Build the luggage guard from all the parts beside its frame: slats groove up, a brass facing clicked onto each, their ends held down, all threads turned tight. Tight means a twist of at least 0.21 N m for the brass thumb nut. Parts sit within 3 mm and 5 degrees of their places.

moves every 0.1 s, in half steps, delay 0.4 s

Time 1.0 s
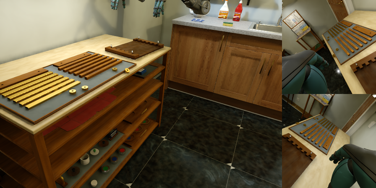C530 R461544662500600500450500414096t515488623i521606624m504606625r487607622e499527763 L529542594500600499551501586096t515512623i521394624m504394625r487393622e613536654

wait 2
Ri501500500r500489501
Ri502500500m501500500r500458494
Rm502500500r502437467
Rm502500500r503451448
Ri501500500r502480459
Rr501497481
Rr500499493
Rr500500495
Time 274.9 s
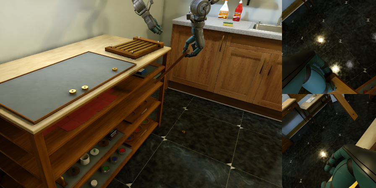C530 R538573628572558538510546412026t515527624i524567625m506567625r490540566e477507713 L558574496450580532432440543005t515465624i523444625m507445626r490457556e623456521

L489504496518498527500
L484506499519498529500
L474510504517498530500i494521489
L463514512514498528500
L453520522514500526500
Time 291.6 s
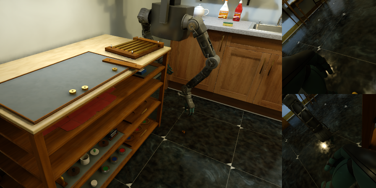C530 R583687704572558538510546412026t515527624i524567625m506567625r490540566e521618789 L618760630497600506453493588042t515482624i524424625m506424625r490460566e648632629

R500544500e500544500 L500544500e500544500
R500542500e500544500 L500544500e500542500
R500544500e500544500 L502544500e500544500
R500544500e500544500 L500544500e500544500
R500544500e500544500 L500542500e500544500
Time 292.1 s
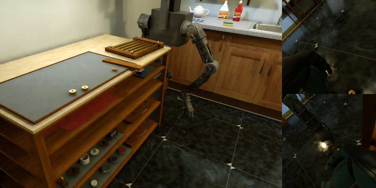C530 R583698705572558538510546412026t515527624i524567625m506567625r490540566e521630789 L618771630497600506453493588042t515482624i524424625m506424625r490460566e648643629

R500542500e500542500 L500542500e502542500
R500534500e500540502 L500534500e505538495
R500524500e503532504 L500524500e507530495
hold
hold
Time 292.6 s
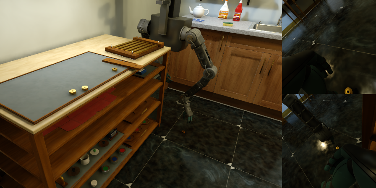C530 R583710705572558538510546412026t515527624i524567625m506567625r490540566e521641789 L618783630497600506453493588042t515482624i524424625m506424625r490460566e648655629

hold
hold
hold
L500516500
L502534500
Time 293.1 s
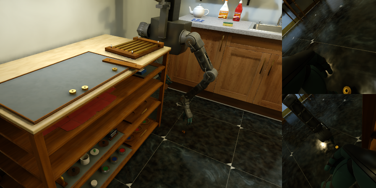C530 R583714704572558538510546412026t515527624i524567625m506567625r490540566e521647790 L618786630497600506453493588042t515482624i524424625m506424625r490460566e650660628

L502546502
L500552502
L502554502e464530540
L502554502
L505548505500500500500
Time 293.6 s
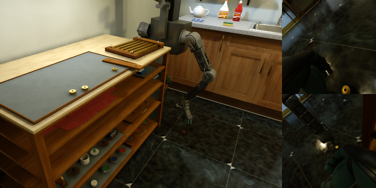C530 R583714704572558538510546412026t515527624i524567625m506567625r490540566e521647790 L619791629497600506453493588042t515482624i524424625m506424625r490460566e648662629

L502538502
L502522500
hold
hold
hold
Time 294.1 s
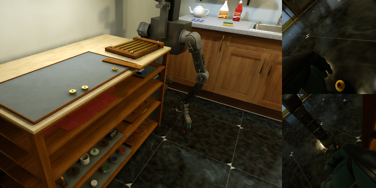C530 R583714705572558538510546412026t515527624i524567625m506567625r490540566e521647790 L619804630497600506453493588042t515482624i524424625m506424625r490460566e638670638

hold
hold
L498502500
hold
hold
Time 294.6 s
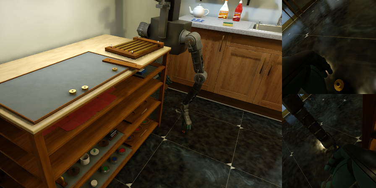C530 R583714704572558538510546412026t515527624i524567625m506567625r490540566e521647790 L619806630497600506453493588042t515482624i524424625m506424625r490460566e634671640

hold
L493512497498500498500
L489524496496500499500
L485528496496500499500
L490524498
L498520498
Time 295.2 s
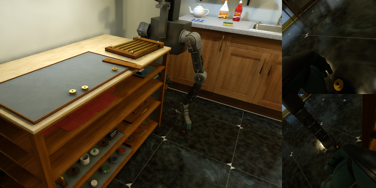C530 R583714704572558538510546412026t515527624i524567625m506567625r490540566e521647790 L619806630497600506453493588042t515482624i524424625m506424625r490460566e634671640

L501516496
L499514494498500500500
L500512500
L499506504500500498500
hold
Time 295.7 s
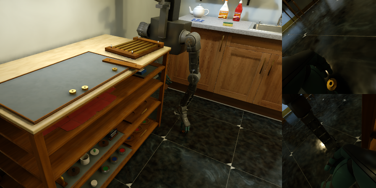C530 R582714705572558538510546412026t515527624i524567625m506567625r490540566e521647790 L617812629498600504453496588042t515482624i524424625m506424625r490460566e622675646

Li499501500
hold
Li499501500
hold
Lt500496500i500505500m500504500
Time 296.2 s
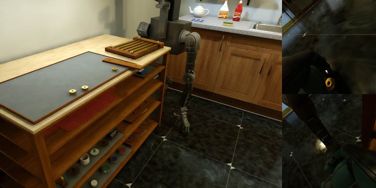C530 R582714704572558538510546412026t515527624i524567625m506567625r490540566e521647790 L617814629498600503453497588042t515482624i524424625m506424625r490460566e613677650

hold
Lt500496500i500505500m500504500
Lt500496500i500505500m500504500
Li500505500m500504500
Lt500496500i500506500m500504500
Lt500496500i500506500m500504500
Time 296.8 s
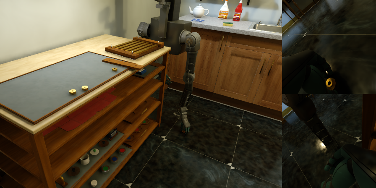C530 R583714704572558538510546412026t515527624i524567625m506567625r490540566e521647790 L617814629499600503453497588036t515479624i524428625m506428625r490460566e613677650

Lt500496500i500506500m500504500
Lt499501500i500507499m500501500
Li500507500m500499500
L499502504t500495499i499503499m500502499
Lt501485496i499504498m500506498r500500498
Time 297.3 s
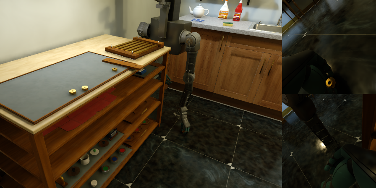C530 R583714704572558538510546412026t515527624i524567625m506567625r490540566e521647790 L618814629499600503453497588026t516474624i524433626m506433625r490460566e613677650

Lt502477494i498508497m500509497r500500497
Lt502478493i498510496m500510496r500500497
Lt502482495i498510497m500509497r500500497
Lt502480494i498511497m500511496r500500497
L500500500t502482495i499509497m499510497r500500497
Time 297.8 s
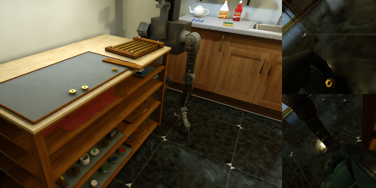C530 R583714704572558538510546412026t515527624i524567625m506567625r490540566e521647790 L617814629498600503453496588022t515473624i524437626m506435625r490460565e612677651

L500498502t502480494i499510497r500499497
L500492502m499510496r500499497
R500500500 L502488500t501483495i498508498m500509497
L504484497t501487496i498506498m500507497r500499498
L502486498
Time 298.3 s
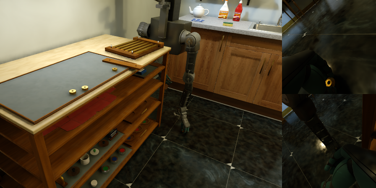C530 R583714704572558538510546412026t515527624i524567625m506567625r490540566e521647790 L617815629498600503453496588020t516472624i524438625m506435625r490460560e612677651

L500488500t500486496r500499499
Lr500499499
hold
L500498500
hold
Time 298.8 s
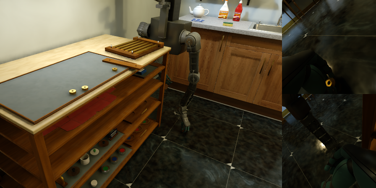C530 R583714704572558538510546412026t515527624i524567625m506567625r490540566e521647790 L618812629499600503453497588020t516472624i524438625m505435625r490458556e623675648

hold
hold
Lt500484495i499508498m501508497
L500498500t501481494i499509497m500510496
L500492500t501480494m500510496
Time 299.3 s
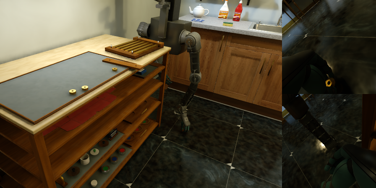C530 R583714704572558538510546412026t515527624i524567625m506567625r490540566e521647790 L617811629498600503453496588020t516472624i524438625m505435625r490457555e626675647

L502480500i498509497
L502466500
L502454500
L500446500
L500444500t501480494i498510497m500510497
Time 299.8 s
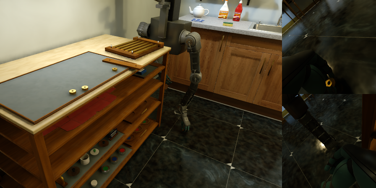C530 R583714704572558538510546412026t515527624i524567625m506567625r490540566e521647790 L617810629498600503453496588020t516472624i524439625m506435625r490457555e627674646

L500444500i500505499
L498446500t499510505i501498502m501497504r500503511
L498450500t499509505i501499502m501498504
L500466500t499505504i501501502m500500503
Lt500498501i500504501m500504501
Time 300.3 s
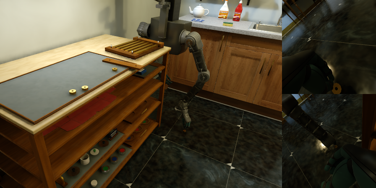C530 R583714704572558538510546412026t515527624i524567625m506567625r490540566e521647790 L617798629499600503453497588000t516455619i522445623m506445621r490457555e643668642

Lt500494500i500505500m500506500
Lt500495499i499504499m500502499
L500500500t501488496i499508497m499506497r500499498
Lt501492497i499504498m499502498
Lt501505500i501492501m500492500r500500499
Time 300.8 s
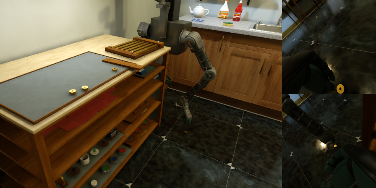C530 R583714704572558538510546412026t515527624i524567625m506567625r490540566e521647790 L618788629499600503453496588001t515462625i524446626m506444626r490460566e652662639

L500500500t500520501i500480501m501482501r500501501
Lt500525501i501478500m501478501
Li499484499r500500501
Lm500493500
hold
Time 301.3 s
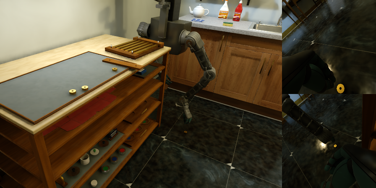C530 R583714704572558538510546412026t515527624i524567625m506567625r490540566e521647790 L617788629498600503453496588000t515457624i524448625m506446624r490459565e652662639

Li500499500
hold
hold
L502508500
L508522499500502500500
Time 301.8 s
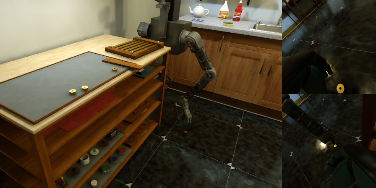C530 R583714704572558538510546412026t515527624i524567625m506567625r490540566e521647790 L617788629498600503453496588042t515482625i523425625m507425626r490460566e652662639

L514536496
L516544496500502500500
L517548493500504500500
L517550495
L517548495500504500500
L516542498
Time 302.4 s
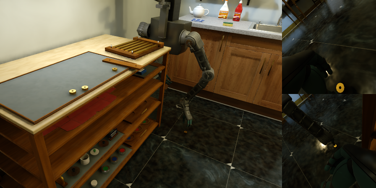C530 R583714704572558538510546412026t515527624i524567625m506567625r490540566e521647790 L619793629498600503454497589042t515482625i523425625m507425626r490460566e649664640

L512528498502502500500
L504512497
L502502498500500500500
hold
hold
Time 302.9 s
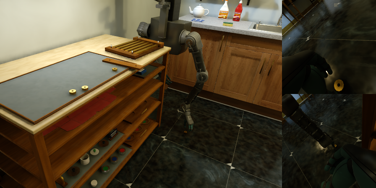C530 R583714704572558538510546412026t515527624i524567625m506567625r490540566e521647790 L624805627498600503456496590042t515482625i523425625m507425626r490460566e639670644

L494512499
L487524496
L487528496
L491524497
L498520498
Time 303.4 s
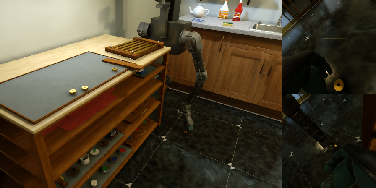C530 R583714704572558538510546412026t515527624i524567625m506567625r490540566e521647790 L624806627498600504457496590042t515482625i523425625m507425626r490460566e637671644

L500516498
L499512496
L500510500
L500506502
hold
